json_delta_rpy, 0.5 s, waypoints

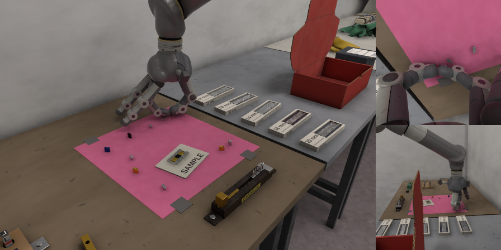R 769 23 9, 3 5 -100, 54 84 5, 0, tips 0 -13 158, 30 124 158, 0 9 161, -30 125 157. Base. Camera 316 577 379, 50 -71 -49, -82 -58 0

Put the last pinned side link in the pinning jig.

{"arm": {"position": {"x": 0.3, "y": 0.1, "z": 22.8}, "thumb": {"thumb_x": 0.0, "thumb_y": 3.0, "thumb_z": -3.0}, "index": {"index_x": 0.0, "index_y": -13.9, "index_z": 10.4}, "middle": {"middle_x": 0.0, "middle_y": -8.0, "middle_z": -5.0}, "ring": {"ring_x": 0.0, "ring_y": -13.5, "ring_z": 10.7}}}
